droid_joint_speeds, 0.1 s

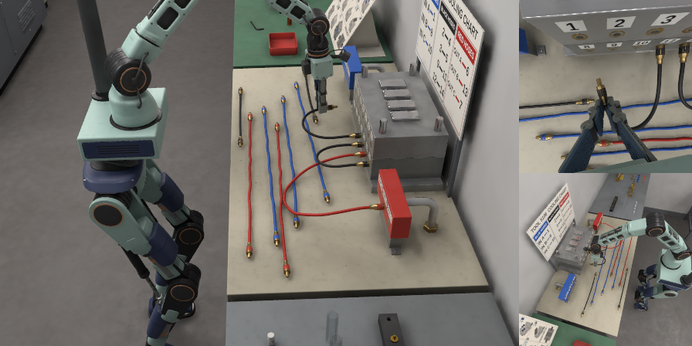R joints -25 41 -15 90 12 47 -6, 583 142 93, 8 1 -100, 20 -98 1, 9. Torso joints 387. Base. Camera 384 -1483 1095, 0 79 -61, 100 -2 -3

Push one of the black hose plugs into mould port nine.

[0.06, 0.32, -0.07, -0.32, 0.13, 0.03, 0.32, 1.00, -0.003, 0.000, 0.000, 0.00]
